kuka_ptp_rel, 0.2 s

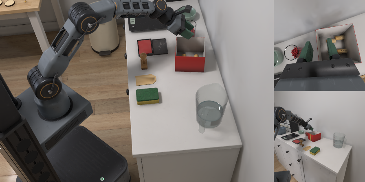R joints 17 39 74 127 -36 73, 666 -283 140, 43 -63 -65, -82 -57 1, 42. Torso joints 377. Camera -327 -952 1129, 45 48 -76, 66 -75 -8

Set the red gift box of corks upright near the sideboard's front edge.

PTP_REL {A1 -0.41, A2 1.41, A3 -0.02, A4 -1.65, A5 0.49, A6 2.24}
